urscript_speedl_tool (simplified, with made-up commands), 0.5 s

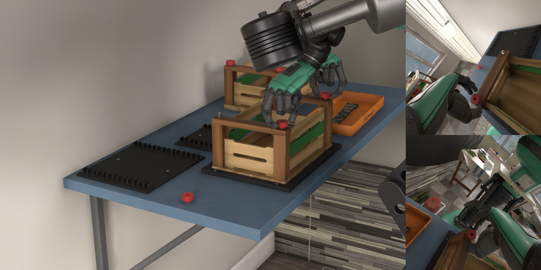R 301 507 1664, 2 100 -1, 85 -2 -53, 36, tips 15 21 124, 24 72 125, 6 72 125, -10 40 66, -21 39 59. L 166 507 1453, 0 100 0, 89 0 45, 36, tips 15 -21 124, 24 -72 125, 6 -72 125, -10 -41 66, -21 -39 59. Base. Camera 667, -1 35 94, 100 3 0

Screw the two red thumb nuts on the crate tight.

right: speedl(in_tool([-0.002, -0.003, 0.003, 0.00, 0.00, 0.00]), a=5)
right: rq_move(195)
right: set_thumb([0.000, 0.018, 0.000])
right: set_index([0.000, -0.018, 0.000])
right: set_middle([0.000, -0.020, 0.000])
right: set_ring([0.000, 0.000, 0.000])
right: set_little([0.000, 0.000, 0.000])
left: speedl(in_tool([0.000, -0.002, 0.004, 0.00, 0.00, 0.00]), a=5)
left: rq_move(196)
left: set_thumb([0.000, -0.018, 0.000])
left: set_index([0.000, 0.021, 0.000])
left: set_middle([0.000, 0.020, 0.000])
left: set_ring([0.000, 0.000, 0.000])
left: set_little([0.000, 0.000, 0.000])
set_base([0.000, 0.000, 0.000])
